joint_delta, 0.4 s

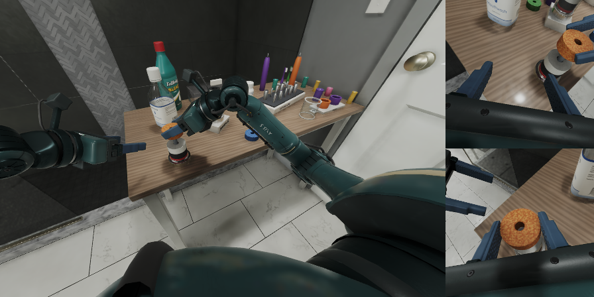R joints 50 30 -34 117 -116 74 3, 493 -34 128, 45 71 -54, 84 -54 -1, 55. L joints 63 50 -55 125 59 -60 -151, 492 87 113, 61 -56 -56, -67 -74 1, 80. Torso joints 247. Base. Head -23 42. Camera 107 -32 372, 69 -29 -67, -38 -92 0

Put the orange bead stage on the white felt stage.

R454511490503479463478491 B500500500
